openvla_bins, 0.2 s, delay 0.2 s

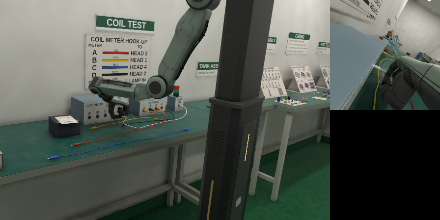R -251 45 1667, -4 89 46, 78 -26 57, 0, tips 18 44 127, 26 66 130, 8 54 76, -13 52 68. Base. Camera 510, 8 -97 -25

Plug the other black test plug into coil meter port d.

126 127 130 128 133 132 1 128 128 128 128 128 128 128 128 128 128 128 128 128 128 128
